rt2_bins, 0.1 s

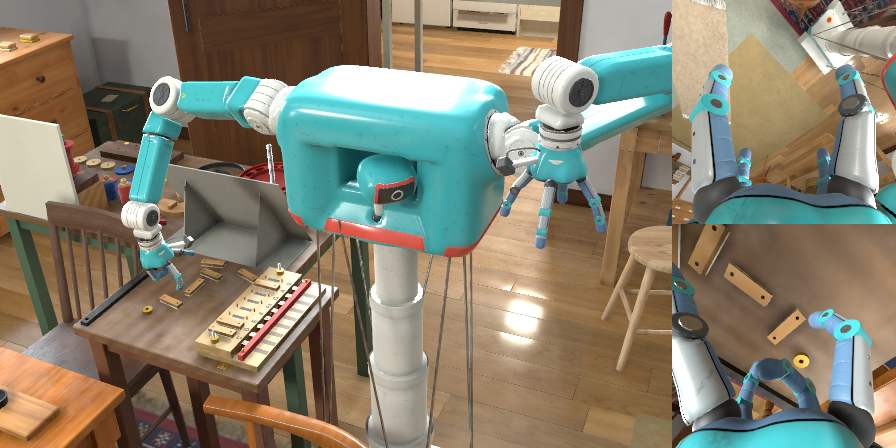R 90 -599 74, -16 3 -99, 97 -16 -17, 71, tips 0 -102 103, 43 0 124, 0 -17 79, -43 0 123. L 269 379 559, 0 0 -100, 1 -100 0, 126, tips 0 73 123, 73 0 123, 0 -73 123, -73 0 123. Base. Camera 1318 573 1162, -76 -41 -50, -45 89 -6

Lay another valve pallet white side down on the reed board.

0 128 128 120 128 128 128 111 128 128 128 128 128 128 128 128 128 128 128 128 128 128 128 128 128 128 0 128 128 128 128 128 128 128 128 128 128 128 128 128 128 128
